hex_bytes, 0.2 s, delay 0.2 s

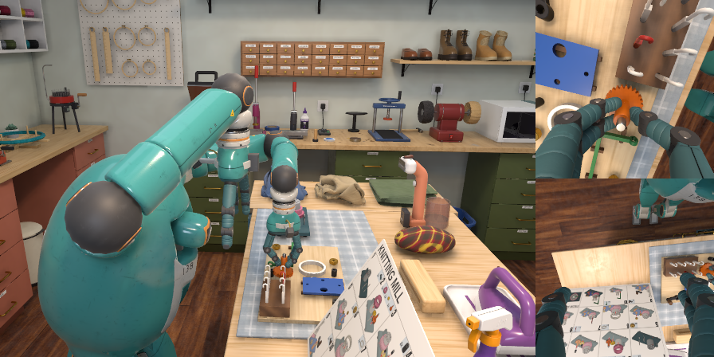R -59 322 741, 0 100 0, 9 0 100, 126, tips 0 -75 146, 12 74 147, -12 74 147. L 46 571 1054, 0 100 0, -99 0 -14, 8, tips 0 13 145, 12 -12 146, -12 -12 146. Base. Camera 1540, 0 30 95, 100 -1 0

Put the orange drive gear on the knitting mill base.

8008008008008008000008008008008008008008008008005D777A7D1800800800FFF800800800800800800800800800800800800
